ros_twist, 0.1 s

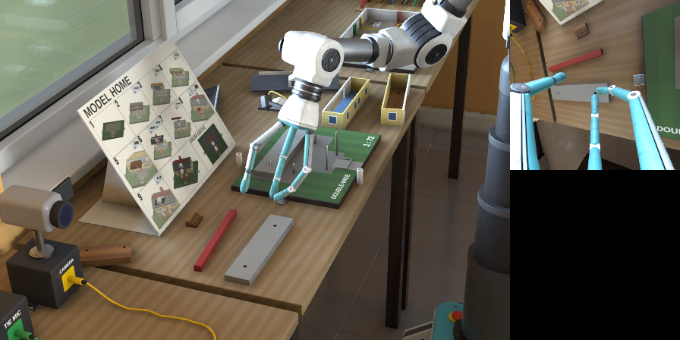R 472 229 871, 25 39 -89, -67 -59 -45, 46, tips 0 -70 199, 7 4 200, -8 4 200. Base. Camera 70 1658 1750, 26 -84 -48, -96 -27 -4

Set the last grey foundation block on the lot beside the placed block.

twist: {linear: {x: -0.046, y: 0.140, z: -0.004}, angular: {x: 0.27, y: 0.73, z: -1.02}}
gripper: {position: 0.046}
thumb: {thumb_x: 0.000, thumb_y: 0.000, thumb_z: 0.000}
index: {index_x: 0.000, index_y: 0.000, index_z: 0.000}
middle: {middle_x: 0.000, middle_y: 0.000, middle_z: 0.000}
cmd_vel: {linear: {x: 0.000, y: 0.000}, angular: {z: 0.00}}
